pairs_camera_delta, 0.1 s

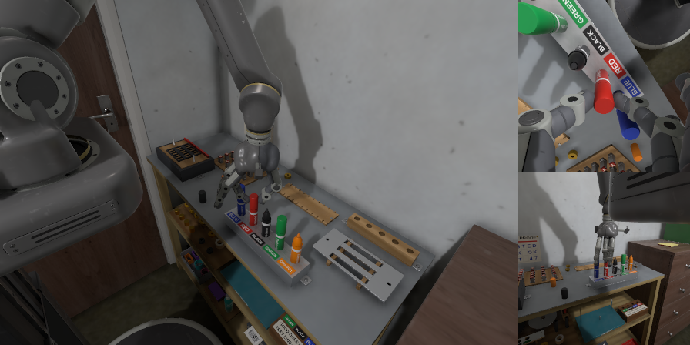R -13 67 699, -6 83 55, -100 -6 -3, 19, tips 0 -22 176, 30 94 176, 0 20 178, -30 95 176. Base. Camera 584, 2 -83 -55

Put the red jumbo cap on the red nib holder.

position x=+0 y=+1 z=+0 grip=+5 thumb thumb_x=+0 thumb_y=-3 thumb_z=+0 index index_x=+0 index_y=+0 index_z=+0 middle middle_x=+0 middle_y=+3 middle_z=+0 ring ring_x=+0 ring_y=+0 ring_z=-1 | base forward=+0 left=+0 turn_left=+0.0
